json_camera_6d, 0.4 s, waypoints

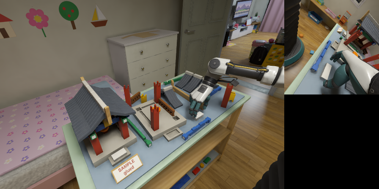R 296 84 720, 8 83 55, -83 36 -43, 74, tips 14 2 124, 24 91 126, 7 91 125, -10 40 66, -21 39 60. Base. Camera 545, -7 -83 -55
{"arm": {"position": [0.296, 0.084, 0.720], "rotation": [0.557, 0.422, -0.716, -0.827, 0.360, -0.432], "gripper": 0.074, "thumb": [0.014, 0.002, 0.124], "index": [0.024, 0.091, 0.126], "middle": [0.007, 0.091, 0.125], "ring": [-0.010, 0.040, 0.066], "little": [-0.021, 0.039, 0.060]}, "base": [0.000, 0.000, 0.000]}

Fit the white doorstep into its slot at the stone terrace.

{"arm": {"position": [0.297, 0.105, 0.735], "rotation": [0.557, 0.424, -0.714, -0.827, 0.354, -0.436], "gripper": 0.074, "thumb": [0.015, 0.002, 0.124], "index": [0.024, 0.091, 0.126], "middle": [0.007, 0.092, 0.125], "ring": [-0.010, 0.040, 0.066], "little": [-0.021, 0.039, 0.059]}, "base": [0.000, 0.000, 0.000]}
